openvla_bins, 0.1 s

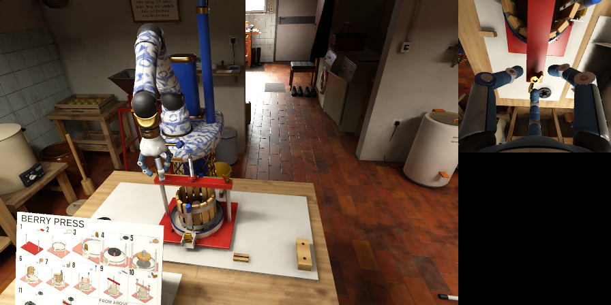R -242 71 886, 3 85 52, -57 44 -69, 48, tips 0 -30 147, 29 17 146, -28 16 146. Base. Camera 1545, -3 -86 -52

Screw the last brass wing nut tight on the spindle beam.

127 128 127 128 128 128 84 128 128 128 128 128 128 128 128 128 128 128 128
